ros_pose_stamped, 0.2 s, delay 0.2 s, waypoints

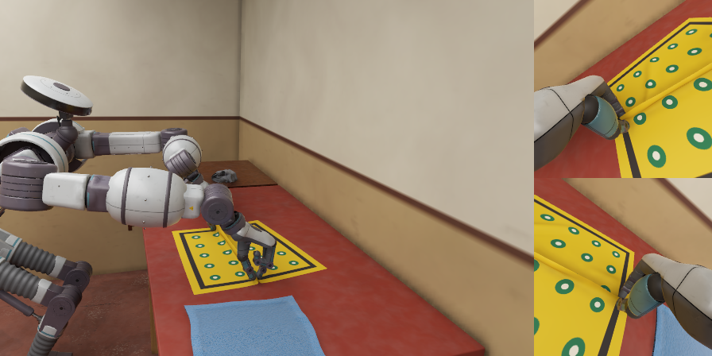R 832 -652 819, 1 0 -100, 98 18 1, 0, tips 22 48 152, 25 68 153, 9 55 80. L 745 -289 820, 0 -1 -100, -98 -18 1, 0, tips 22 -48 152, 25 -70 153, 9 -55 86. Base. Camera 655 -1689 1379, 18 95 -26, 98 -18 4
right_pose: {position: {x: 0.8316, y: -0.6517, z: 0.8193}, orientation: {x: 0.641, y: 0.767, z: 0.001, w: 0.003}}
right_gripper: {position: 0.0000}
right_thumb: {thumb_x: 0.0222, thumb_y: 0.0476, thumb_z: 0.1516}
right_index: {index_x: 0.0248, index_y: 0.0680, index_z: 0.1531}
right_middle: {middle_x: 0.0087, middle_y: 0.0554, middle_z: 0.0799}
left_pose: {position: {x: 0.7447, y: -0.2889, z: 0.8197}, orientation: {x: 0.769, y: -0.640, z: 0.003, w: 0.006}}
left_gripper: {position: 0.0000}
left_thumb: {thumb_x: 0.0218, thumb_y: -0.0475, thumb_z: 0.1523}
left_index: {index_x: 0.0245, index_y: -0.0701, index_z: 0.1534}
left_middle: {middle_x: 0.0090, middle_y: -0.0546, middle_z: 0.0857}
base: {forward: 0.0000, left: 0.0000, turn_left: 0.000}

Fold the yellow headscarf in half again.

right_pose: {position: {x: 0.8347, y: -0.6518, z: 0.8187}, orientation: {x: 0.645, y: 0.764, z: 0.001, w: 0.003}}
right_gripper: {position: 0.0215}
right_thumb: {thumb_x: 0.0208, thumb_y: 0.0256, thumb_z: 0.1532}
right_index: {index_x: 0.0216, index_y: 0.0900, index_z: 0.1547}
right_middle: {middle_x: 0.0087, middle_y: 0.0544, middle_z: 0.0866}
left_pose: {position: {x: 0.7456, y: -0.2890, z: 0.8171}, orientation: {x: 0.768, y: -0.641, z: 0.004, w: 0.007}}
left_thumb: {thumb_x: 0.0218, thumb_y: -0.0442, thumb_z: 0.1534}
left_index: {index_x: 0.0237, index_y: -0.0734, index_z: 0.1546}
left_middle: {middle_x: 0.0090, middle_y: -0.0544, middle_z: 0.0898}
base: {forward: 0.0004, left: -0.0001, turn_left: -0.001}
